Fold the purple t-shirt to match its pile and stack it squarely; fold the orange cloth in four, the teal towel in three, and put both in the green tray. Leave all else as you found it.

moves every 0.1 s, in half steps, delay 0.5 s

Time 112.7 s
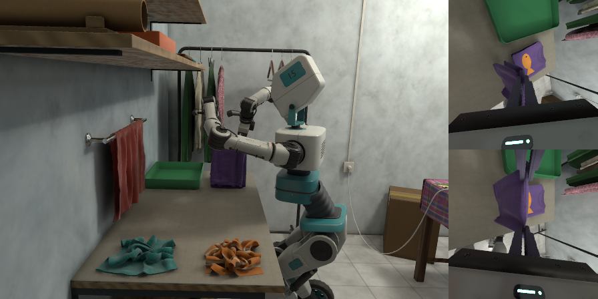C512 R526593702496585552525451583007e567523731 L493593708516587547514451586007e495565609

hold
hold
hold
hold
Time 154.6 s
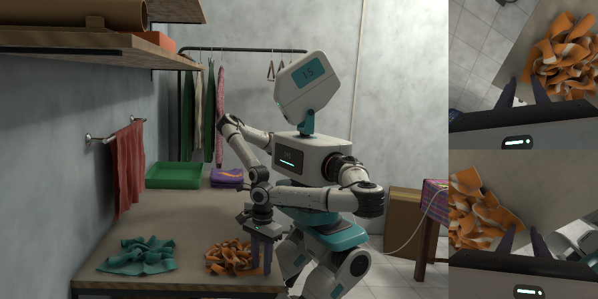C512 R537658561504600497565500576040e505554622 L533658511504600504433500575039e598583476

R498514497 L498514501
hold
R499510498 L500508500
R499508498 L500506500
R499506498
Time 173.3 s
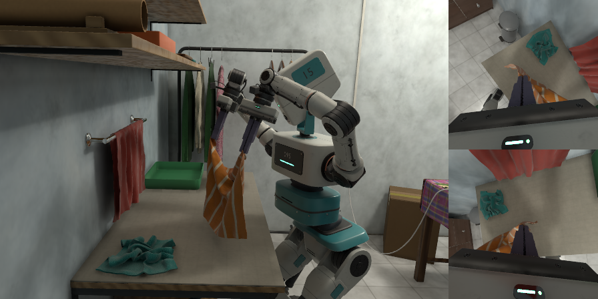C512 R490566609467593486528524593002e513531688 L517566548467593485413476544002e584530503

hold
hold
B500500498
B500500488
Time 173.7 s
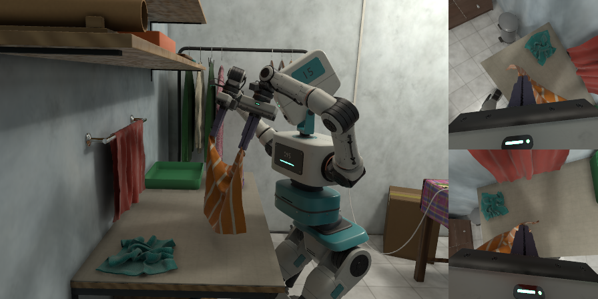C512 R489564610466593486528524593002e514530689 L516564548466593485413475543002e584529505

B500500472
L499500503 B500500456
B500500444
R499500503 B500500436
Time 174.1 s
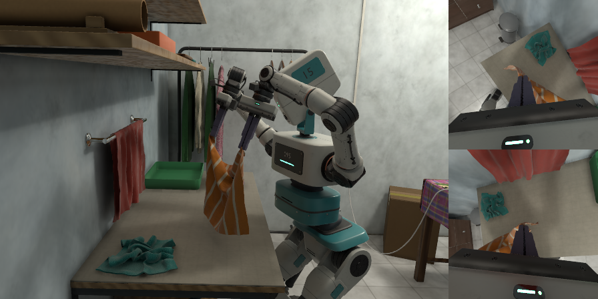C512 R489564610466593486528524593002e514530689 L516564549466593485413475543002e583529505

B500500432
R501500502 B500500432
L500500500500502500500 B500500437
B500500445
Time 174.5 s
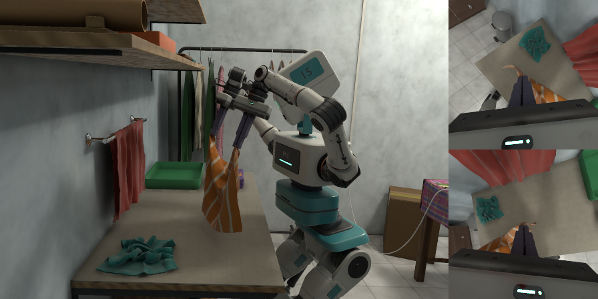C512 R490564621465593489537524590002e520530695 L510564557465593488418475551002e575529506

B500500458
R499500498 B500500473
B500500489
R500500496 L501500497
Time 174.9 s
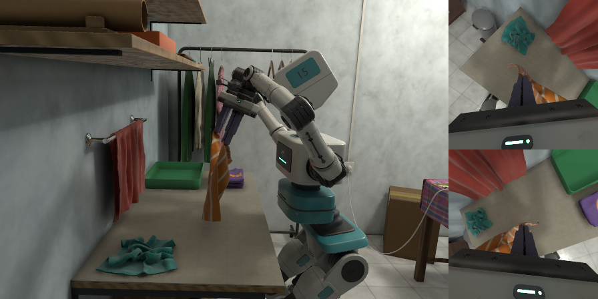C512 R494564646463593497556524579002e542530713 L500564579463593496431476569002e550529516

hold
hold
hold
hold
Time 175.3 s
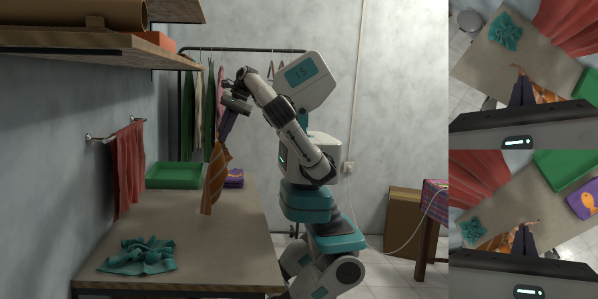C512 R498564655463593501563524574002e552530717 L497564588463593500438476575002e541529521

hold
hold
hold
hold
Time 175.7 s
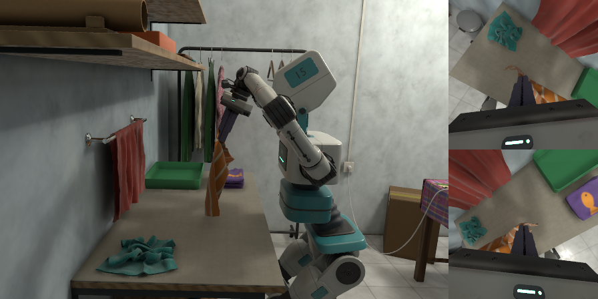C512 R498564654463593501563524574002e551530717 L497564587463593500438476575002e542529520

hold
hold
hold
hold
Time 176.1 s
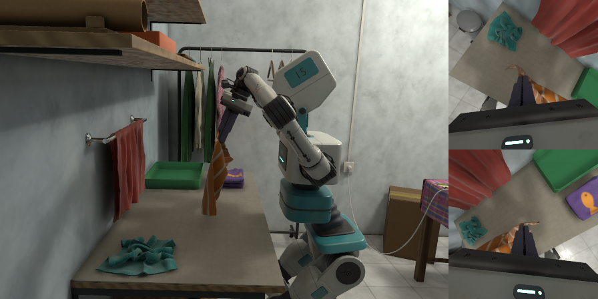C512 R498564654463593501563524574002e551530717 L497564587463593500438476575002e542529520

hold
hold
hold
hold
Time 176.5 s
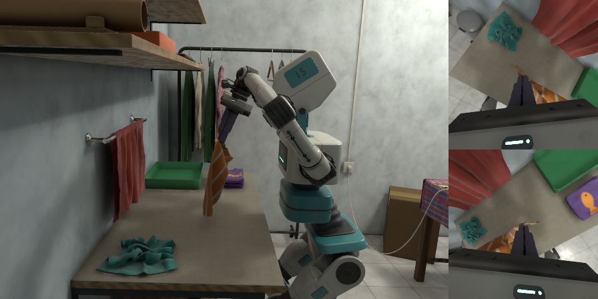C512 R498564654463593501563524574002e551530717 L497564587463593500438476575002e542529520

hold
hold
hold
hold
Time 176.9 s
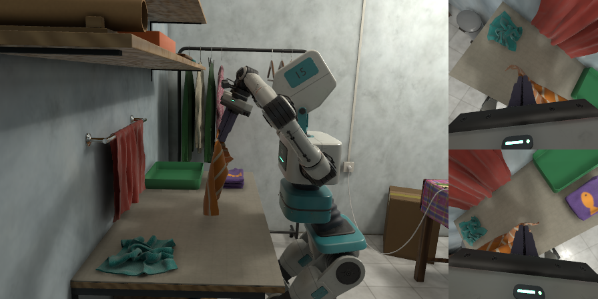C512 R498564654463593501563524574002e551530717 L497564587463593500438476575002e542529520

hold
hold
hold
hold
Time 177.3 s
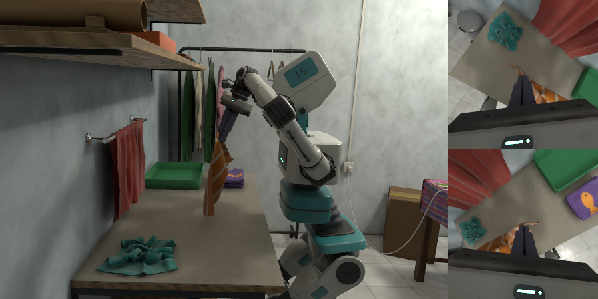C512 R498564654463593501563524574002e551530717 L497564587463593500438476575002e542529520

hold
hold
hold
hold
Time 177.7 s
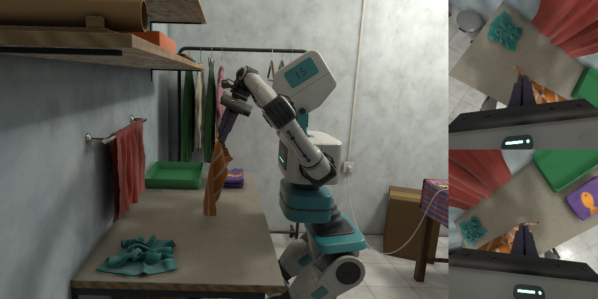C512 R498564654463593501563524574002e551530717 L497564587463593500438476575002e542529520

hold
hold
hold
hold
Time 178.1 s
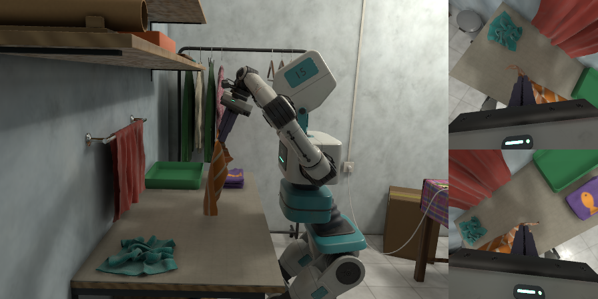C512 R498564654463593501563524574002e551530717 L497564587463593500438476575002e542529520

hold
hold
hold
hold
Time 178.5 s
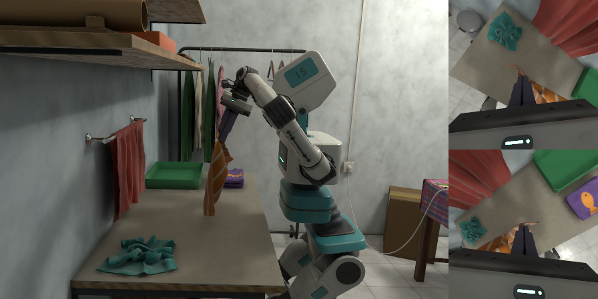C512 R498564654463593501563524574002e551530717 L497564587463593500438476575002e542529520

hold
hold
R501494506 L500494500
R502490515 L502488499
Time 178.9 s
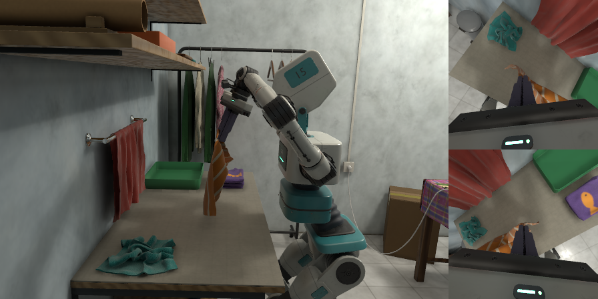C512 R498564654463593501563524574002e551530717 L497564587463593500438476575002e542529520

R504482526 L504482500
R506478534 L505478501
R507476535 L507476503
R507478535 L507476503
R510482536499502503500 L507480503
R510486536 L508484505501500502500e516486504
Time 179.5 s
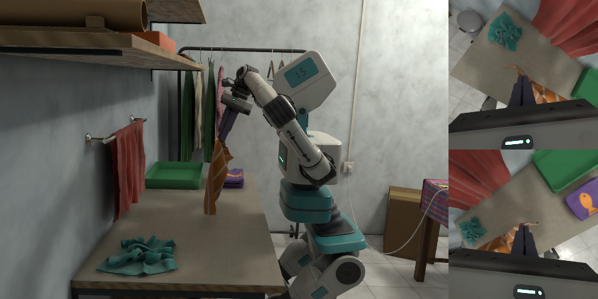C512 R498562657463593501563524574002e552531718 L498562587463593500438476575002e542528521

R509488534 L508488505e520484502
R508492533 L508492505e517486501
R510494532 L508496505
R512496532 L511496507
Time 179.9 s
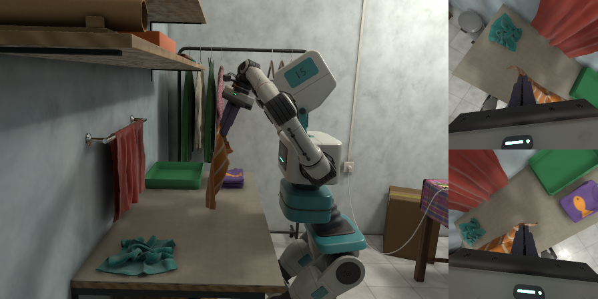C512 R500557665463593500563525574002e556532722 L499557588463593500438476575002e543526522

R512496532 L512496509
R511498531 L512498512
R512498528 L513498513
R512498528 L513498513
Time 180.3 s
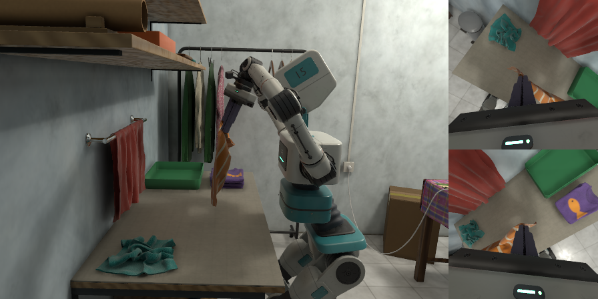C512 R502555672462593500563525574002e559535726 L501555589463593500438475574002e547523523

R511498522 L511498510
R506500513 L507500508
R503500505
hold
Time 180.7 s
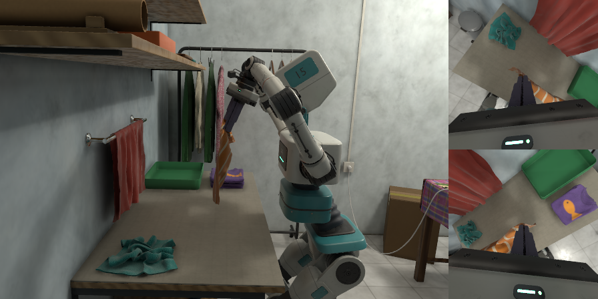C512 R504555679462593500563525574002e561537730 L504555591463593500438475574002e547522525

hold
hold
hold
hold
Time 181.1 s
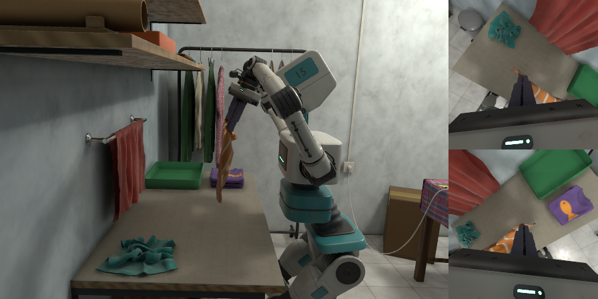C512 R506555682462593500563525574002e563539732 L505555593463593500438475574002e547522526

hold
hold
hold
hold
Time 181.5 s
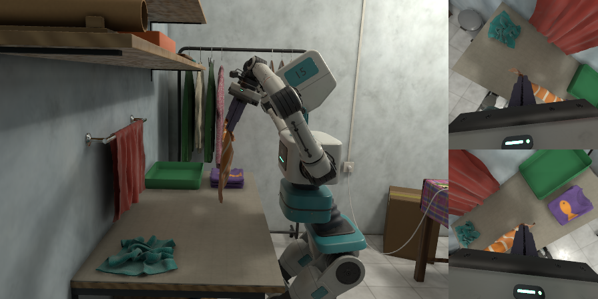C512 R506555682462593500563525574002e563539732 L505555593463593500438475575002e547522526

hold
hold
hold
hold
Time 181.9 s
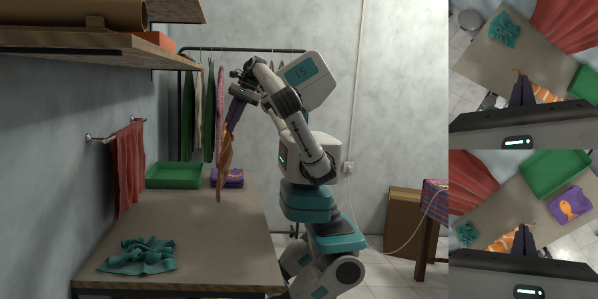C512 R506555682462593500563525574002e563539732 L505555593463593500438475574002e547522526

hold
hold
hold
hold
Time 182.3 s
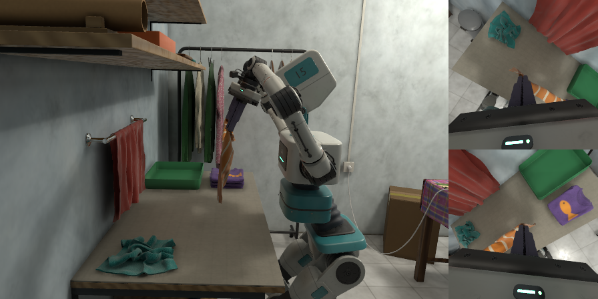C512 R506555682462593501563525574002e563539732 L505555593463593500438475574002e547522526

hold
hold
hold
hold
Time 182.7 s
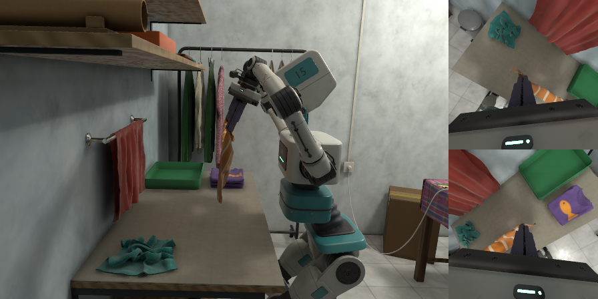C512 R506555682462593501563525574002e563539732 L505555593463593500438475574002e547522526

R498502501 L500502500
R496506500 L497506499
R494510501 L493510500
R491514501 L490512499500502500500
R489518502 L489516497499502503500
R485520502501498502500 L486520497
R481524500 L482524497
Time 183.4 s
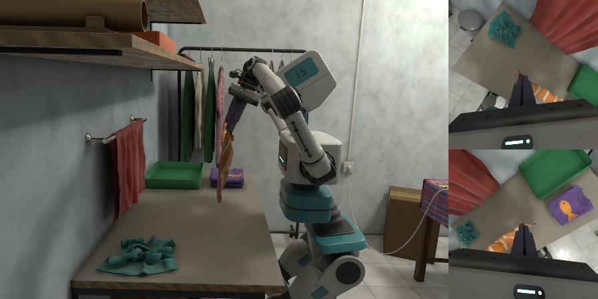C512 R506555682462593500563525574002e563539732 L505555593463593500438475575002e547522526

R477528500499500503500 L477528500
R472532500e500512507 L472532500499500503500
R471534501499500503500 L471534501500500504500
R468536501 L468536501500500504500
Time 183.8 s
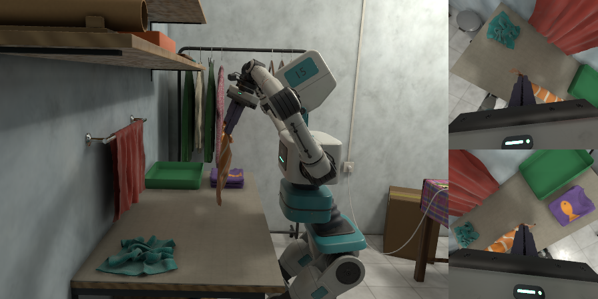C512 R503559683462592501562525574002e562541733 L503559592461592500439474575002e546523524

R465538500500500504500 L462538499
R461540500 L460540499500500504500
R458540500499500503500 L459540501
R456540501499500503500 L458540500500500504500
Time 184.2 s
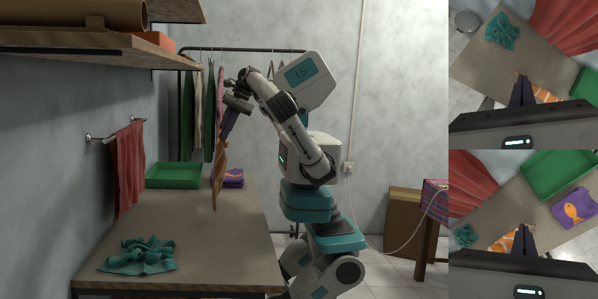C512 R498565683461592500562526574002e561543734 L498565593460592500439474575002e544525524

R456540501500500504500 L456540501
R456540501500500504500 L455540499500502504500
R455540499499500505500 L453540500500502504500e485514502
R455538499 L456538501500500504500
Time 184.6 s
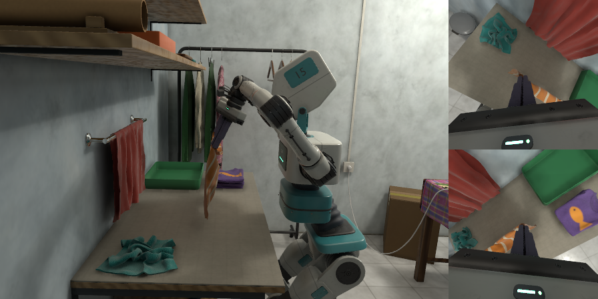C512 R489574683459591500561528574002e558547735 L488574592458591500440472575002e539530523

R457538502500500504500 L457536502500500504500
R456538501500500504500e489506497 L456538501500500504500
R458538500500500504500 L456538501500500504500
R456536501500500504500 L456538501500500504500
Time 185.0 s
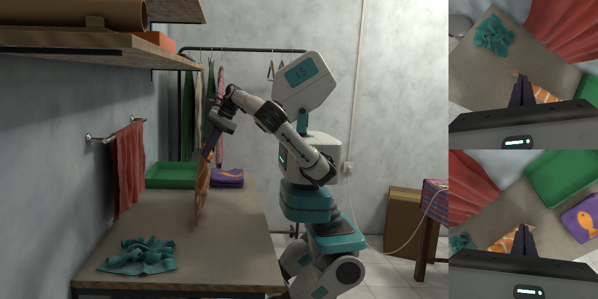C512 R479583683456590500561530574002e555550735 L478583592456590500441471575002e535534523

R455538499500500504500 L456536501500500504500
R455538499500500504500 L455536499500500504500
R456536501499500505500 L455536499500500504500
R456536501499500505500 L453536500501500506500
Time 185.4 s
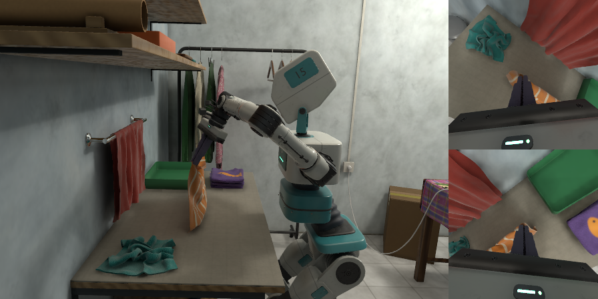C512 R470592683454589500560531574002e552552735 L469591593453588500442469575002e531537524

R454534502500500504500 L454534502
R453532500500500504500 L454532502500500504500
R453530500500500504500 L453530500499500505500
R453528500501500506500 L453528500499500505500
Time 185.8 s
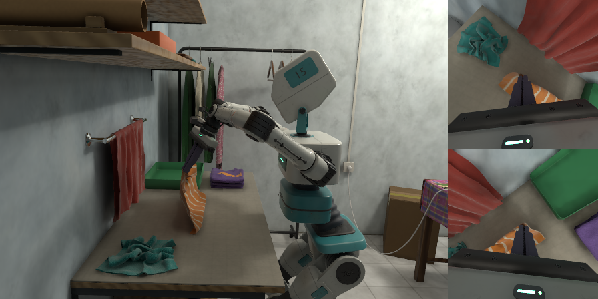C512 R460600683451587500559533574002e547555733 L459599593451587500442467575002e527542526

R455524499 L455526499500500504500
R455524499499500505500e479504485 L455524499500500504500
R453522500499500505500 L453522500500502504500
R454522502500500504500 L453522503500502504500
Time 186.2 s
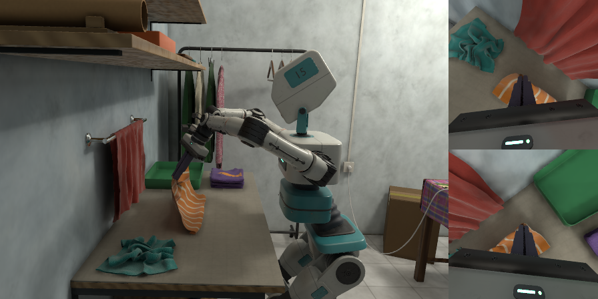C512 R451606683449586500558534574002e543557731 L450606593449586500443466575002e524546527

R454522502500500504500 L454522502501500506500
R453518500500500504500 L453520500
R456516501500500504500 L456516501500500504500
R460514499 L461514500500500504500
